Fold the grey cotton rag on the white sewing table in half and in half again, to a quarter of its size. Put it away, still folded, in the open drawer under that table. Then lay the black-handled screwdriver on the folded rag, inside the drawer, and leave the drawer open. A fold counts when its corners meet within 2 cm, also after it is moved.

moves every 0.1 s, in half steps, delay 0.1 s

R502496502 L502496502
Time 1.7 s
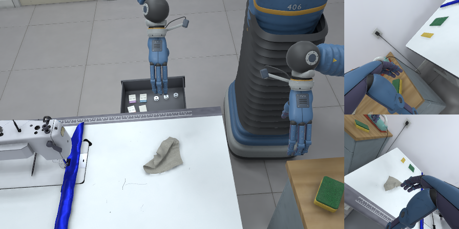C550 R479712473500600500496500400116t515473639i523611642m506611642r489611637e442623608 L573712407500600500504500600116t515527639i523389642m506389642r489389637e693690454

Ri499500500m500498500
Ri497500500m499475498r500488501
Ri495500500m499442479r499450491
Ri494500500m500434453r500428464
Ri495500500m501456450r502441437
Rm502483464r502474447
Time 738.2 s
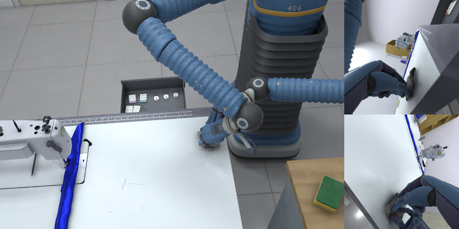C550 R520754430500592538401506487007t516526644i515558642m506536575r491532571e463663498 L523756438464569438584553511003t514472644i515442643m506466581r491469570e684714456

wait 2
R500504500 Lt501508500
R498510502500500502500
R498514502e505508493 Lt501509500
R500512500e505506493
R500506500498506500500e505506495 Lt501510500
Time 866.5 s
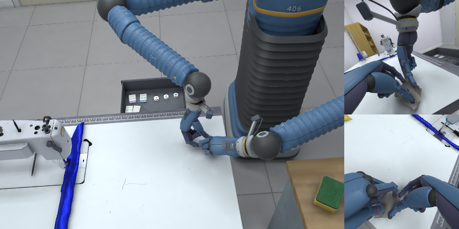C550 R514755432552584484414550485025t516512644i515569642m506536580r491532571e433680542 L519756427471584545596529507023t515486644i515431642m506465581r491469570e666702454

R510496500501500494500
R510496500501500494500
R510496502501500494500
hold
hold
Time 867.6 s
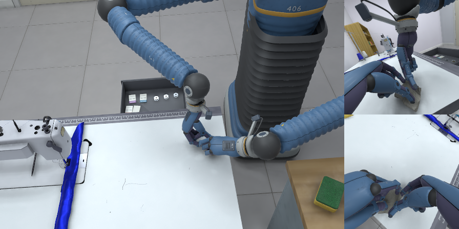C550 R517754432557580485418556486020t516515644i515565642m506536580r491532571e433681542 L519756427471584545596529507023t515486644i515431642m506465581r491469570e666702454

R500498500501500496500t499505500i500494500 Lt495503499
R500498500t499505500i500494500
R498498500499502496500t499505500i500494500
R500500500t499505500i500494500
R500500502501500496500t499505500i500494500
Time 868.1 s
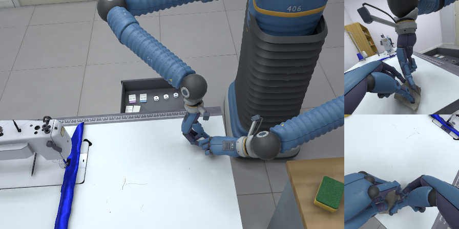C550 R516755432560578484420559486011t516520645i515557643m506536580r491532571e433682543 L519755427471584545596529507023t515486644i515431642m506465581r491469570e666702454

R500498500501500496500t499505500i500494500
R500498500i500493499
R500500500499500496500t499504499i500493499
R500500500499500496500t499504499i500494499
Rt498505500i500495500
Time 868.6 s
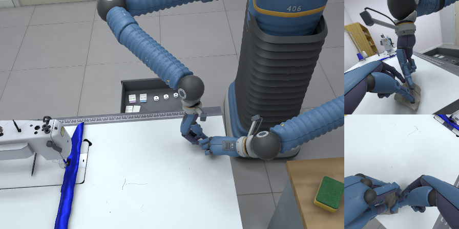C550 R516755432563576484422561486002t516525644i515547642m506536580r491532571e432682544 L519755427471584545596529507023t515486644i515431642m506465581r491469570e666702454

R500498500500500498500t498505499i500496500
R500500500499502496500
R500500500499502496500
Rt499500500
Rt500506500i502492497m500499499r500500499
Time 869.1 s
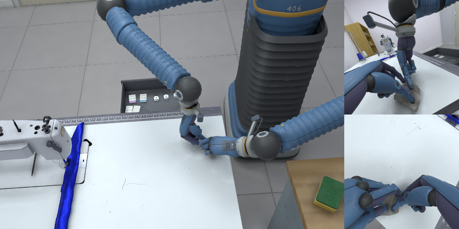C550 R515756431565574483424564487000t516529644i515544643m506536580r491532571e432683545 L519755427471584545596529507023t515486644i515431642m506465581r491469570e666702454

Rt500511500i503487494m500499496r500500496
Rt500516499i503484492
Rm501500496r500500496
Rm501500496r500501496
hold
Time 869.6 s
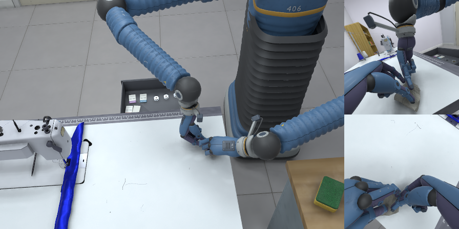C550 R515756431565574483424564487000t517529644i517543643m506536577r491532566e432683545 L519755427471584545596529507023t515486644i515431642m506465581r491469570e666702454

Rm500500496r500501497 Li500501500
Rr500501497 L502496500500500500500
Rm500500496r500501497 L504494499
Rm500500496r500501497 L505494497500500502500
Rr500501497 L507490495497500504500
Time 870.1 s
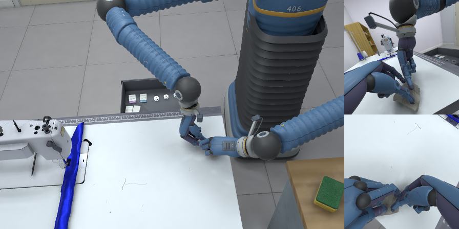C550 R515756431565574483424564487000t517529644i517543643m506536575r491534561e432683545 L519755426471584546596528507023t513487644i515431642m506465581r491469570e666701454

Rm501500496r500501498 L510486492497498504500
Rm501500496r500502498 L519482487495492507500t498502499i500499500
L528482483492486511500t501500500
Rm500500496 L536482482489482514500t502499500
L537482484487478516500
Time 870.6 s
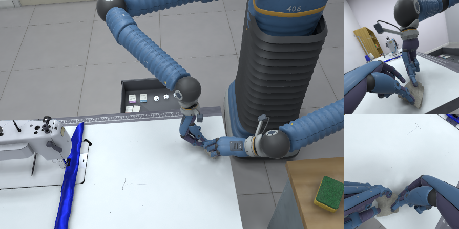C550 R515756431565574483424564487000t517529644i517543643m507536573r491536557e432683545 L523752422463584539593535512024t514487644i515431642m506465581r491469570e673701454

L536486492483474513500
Rm500500496 L536492500482472509500
L535496508481472507500
L534498512479472504500
Rm501501496 L534498514481472505500
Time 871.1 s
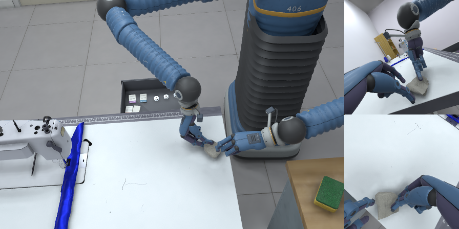C550 R515756431565574483424564487000t517529644i517543643m506537570r491536557e432683545 L531751420448584514584547528023t516486644i515431642m506465581r491469570e691692453

L532498512483474505500e493380507
L525498509485480503500
Rm500500497 L520498504489486502500
hold
hold
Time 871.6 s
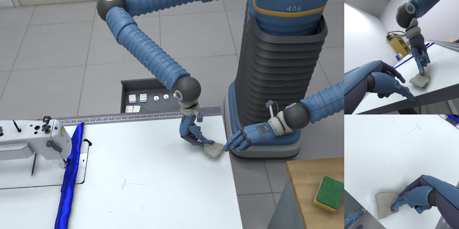C550 R515756431565574483424564487000t517529644i517543643m506537568r491536557e432683545 L538751421445583493576554536023t516486644i515431642m506465581r491469570e692665455

L502496500
L502496502500498500500
hold
hold
R495484507503496494500e499488504
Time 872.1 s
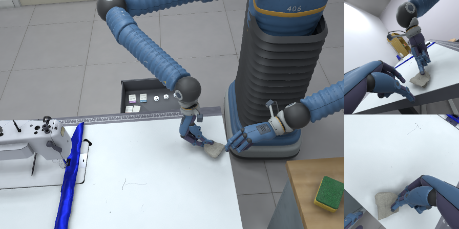C550 R515756431565574483424564487000t517529644i517543643m506537568r491536557e432683545 L538751420445583493576554537023t516486644i515431642m506465581r491469570e692663455

R487470514506494489500e495486517
R480460521508492487500e491492527
R476464530509490485500
R471466539508492487500
R464470554506494491500
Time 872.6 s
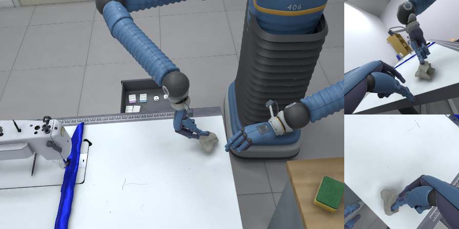C550 R511749437574567492432572486000t517529644i517543643m506537568r491536557e430681551 L538751420445583493576554537023t516486644i515431642m506465581r491469570e692663455

R459482570
R457492580
R457496584
R457496582
R457498582
